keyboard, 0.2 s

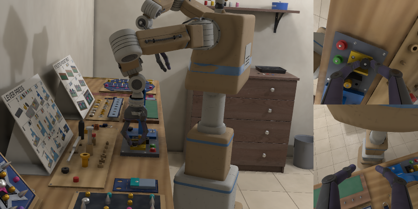R 61 282 1848, 49 86 -15, -32 1 -95, 47, tips 0 -33 146, 0 32 146. L -59 523 1469, 0 100 0, -91 0 -42, 20, tips 0 17 145, 0 -19 146. Base. Camera 562, 1 24 97, 100 -5 0

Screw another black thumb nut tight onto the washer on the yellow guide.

L> e1 x16 thumb 0 -4 -5 index 0 6 -7
